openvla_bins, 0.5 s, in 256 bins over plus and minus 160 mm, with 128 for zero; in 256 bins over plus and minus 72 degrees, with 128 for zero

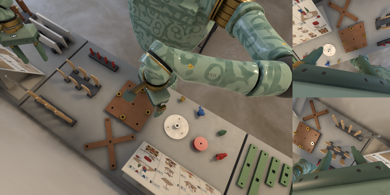R -426 -149 607, 4 64 77, -98 17 -8, 61. L 11 4 538, -10 40 91, -41 -85 33, 110. Base. Camera 832, 5 -40 -92

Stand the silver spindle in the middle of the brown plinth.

43 153 130 132 146 176 88 204 174 155 125 141 166 255 128 128 128
